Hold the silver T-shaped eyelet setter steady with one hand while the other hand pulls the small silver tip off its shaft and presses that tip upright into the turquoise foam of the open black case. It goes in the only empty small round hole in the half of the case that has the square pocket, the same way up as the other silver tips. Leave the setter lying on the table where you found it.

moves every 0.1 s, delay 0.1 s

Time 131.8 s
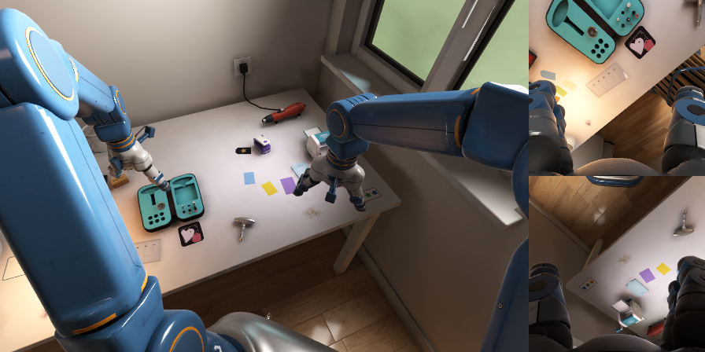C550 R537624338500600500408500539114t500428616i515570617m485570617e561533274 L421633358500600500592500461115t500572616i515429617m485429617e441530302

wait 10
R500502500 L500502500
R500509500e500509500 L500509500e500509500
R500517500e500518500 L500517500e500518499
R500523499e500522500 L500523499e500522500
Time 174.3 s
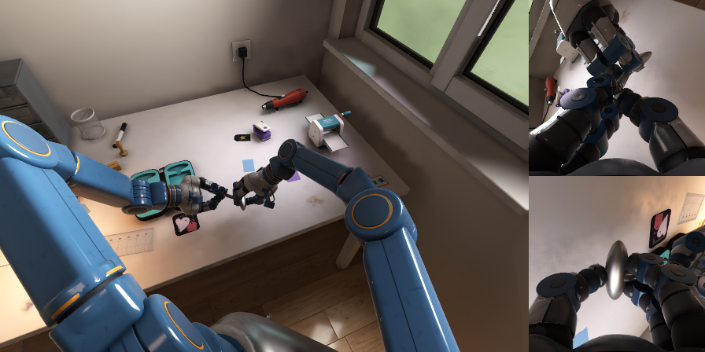C550 R484670371435575489426434488015t500480615i516518617m484517616e549603310 L465662369582544537500564423000t500508616i517491620m484496618e409569316

hold
Li495507496
hold
hold
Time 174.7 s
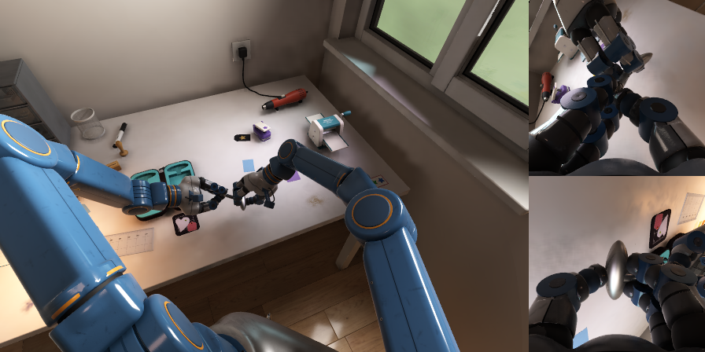C550 R484670371435575489426434488015t500480615i516518617m484517616e549603310 L465662368582545537501562422000t500508616i518491620m484496618e409569316

L500499500
hold
L500499499
L499499499t501493496i494506497
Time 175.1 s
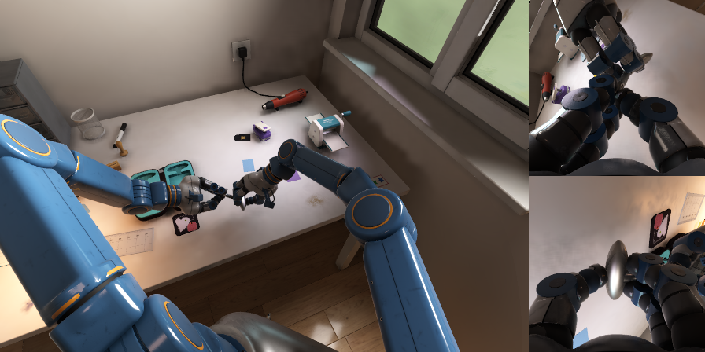C550 R484670371435575489426434488015t500480615i516518617m484517616e549603310 L465662368582545537501562422000t500508616i518492620m484496618e409568316

hold
Ri500487493m501488494 L499499500
L499498500
hold
L499499499t501493495i493506497
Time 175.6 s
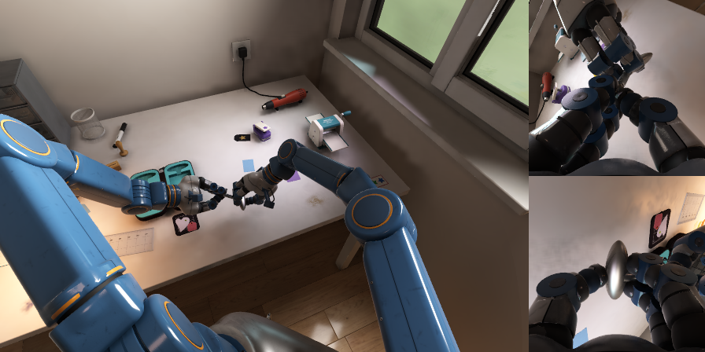C550 R484670371435575489426434488015t500480615i516518617m485518617e549602310 L465662368581545537501562422000t500509616i518492620m484496618e409568316

L498499499t501492495
Lt501492495i492506497
Lt502492495
Lt502492495
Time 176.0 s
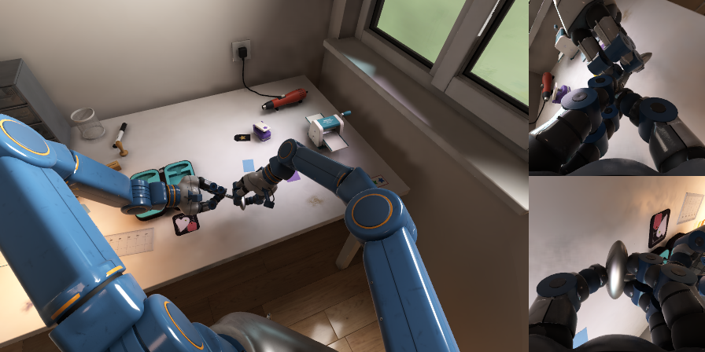C550 R484670371435575489426434488015t500480615i516518617m485518617e549602310 L465662368581545537501562422000t500508616i517491620m484496618e409568315

Lt502493495i493507496
Lt502493495
Lt502493496i493508496
Lt502493496
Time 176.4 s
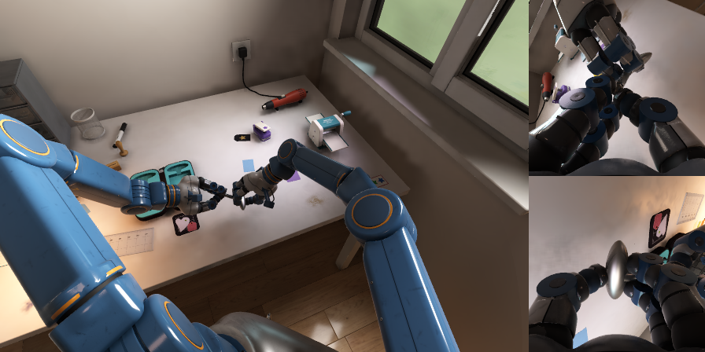C550 R484670371435575489426434488015t500480615i516518617m485518617e549602310 L465662368581545537501562422000t500508615i516490620m484496618e409568315

Lt502493496
L498498500t502493496
Lt502493496
L498498499t502493495
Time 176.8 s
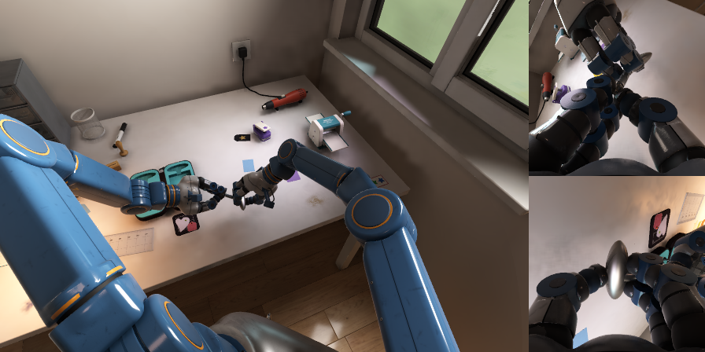C550 R484670371435575489426434488015t500480615i516518617m485518617e549602310 L464661368581545537501562422000t500508616i516490620m484496618e409568315

L498498499t502493495
Lt502493495
L498498500t502493496
Lt502493496
